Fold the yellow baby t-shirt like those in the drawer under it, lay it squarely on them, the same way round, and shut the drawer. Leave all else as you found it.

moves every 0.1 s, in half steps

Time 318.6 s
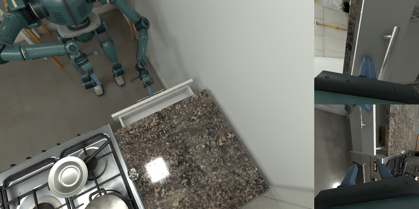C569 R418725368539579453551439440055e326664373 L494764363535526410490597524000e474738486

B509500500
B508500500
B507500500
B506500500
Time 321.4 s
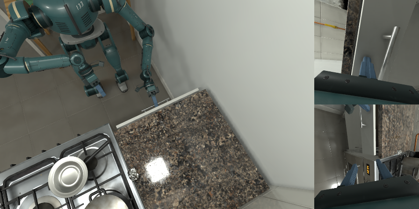C569 R426725352539579453551439440055e335664357 L502764347535526410490597524000e483738470

B507500500
B509500500
B510500500
B510500500
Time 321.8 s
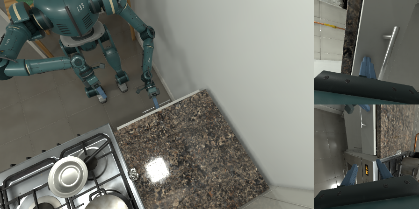C569 R427725348539579453551439440055e336664354 L504764343535526410490597524000e484738467

B508500500
B506500500
B504500500
hold
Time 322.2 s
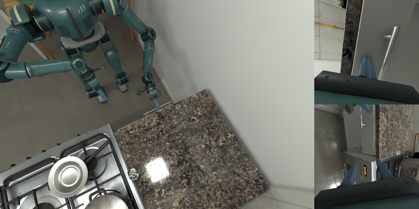C569 R429725346539579453551439440055e337664351 L505764341535526410490597524000e485738464

hold
hold
hold
L501500496
L503500493
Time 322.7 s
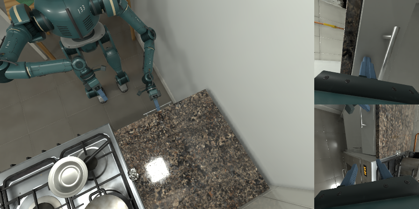C569 R429725346539579453551439440055e337664351 L505764341535526410490597524000e485738464

L504500489
L504500489
L504500489
L504500489
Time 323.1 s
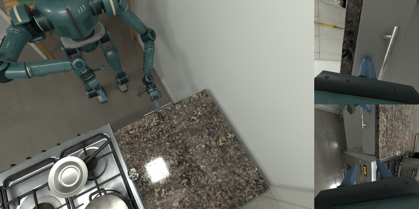C569 R429725346539579453551439440055e337664351 L506764339535526410490597524000e485738462

L504500489
L504500489
L504500491
L504500491
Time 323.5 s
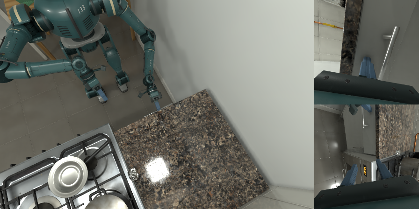C569 R429725346539579453551439440055e337664351 L507764337535526410490597524000e485738461

L504500489
L504500489
L504500489
L504500489
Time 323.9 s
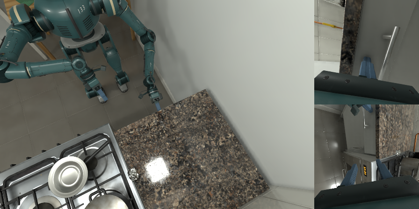C569 R429725346539579453551439440055e337664351 L508764336535526410490597524000e485737459

L504500489
L504500489
L504500491
L504500491
